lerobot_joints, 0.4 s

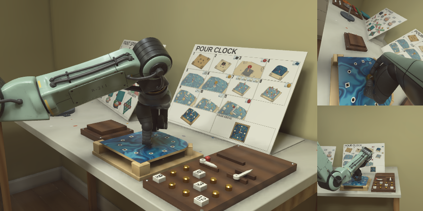R joints 1 20 87 34 -93 -64, 619 110 859, -1 0 -100, 36 93 0, 7, tips 22 38 128, 24 75 130, 8 52 83, -13 48 73. Torso joints 677. Camera 396 -686 1164, 29 93 -24, 95 -30 0
{"j1.pos": 1.3, "j2.pos": 20.4, "j3.pos": 87.1, "j4.pos": 34.4, "j5.pos": -92.8, "j6.pos": -63.7, "grip.pos": 6, "thumb_x.pos": 22.4, "thumb_y.pos": 37.5, "thumb_z.pos": 128.0, "index_x.pos": 24.0, "index_y.pos": 74.7, "index_z.pos": 129.9, "middle_x.pos": 8.3, "middle_y.pos": 52.1, "middle_z.pos": 83.1, "ring_x.pos": -13.3, "ring_y.pos": 48.4, "ring_z.pos": 73.4, "t1.pos": 676.7}

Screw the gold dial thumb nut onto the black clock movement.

{"j1.pos": -3.1, "j2.pos": 11.0, "j3.pos": 100.3, "j4.pos": 18.1, "j5.pos": -78.8, "j6.pos": -28.8, "grip.pos": 0, "thumb_x.pos": 23.4, "thumb_y.pos": 41.5, "thumb_z.pos": 126.6, "index_x.pos": 24.8, "index_y.pos": 69.7, "index_z.pos": 127.7, "middle_x.pos": 8.3, "middle_y.pos": 52.6, "middle_z.pos": 77.7, "ring_x.pos": -13.3, "ring_y.pos": 49.8, "ring_z.pos": 69.0, "t1.pos": 676.6}
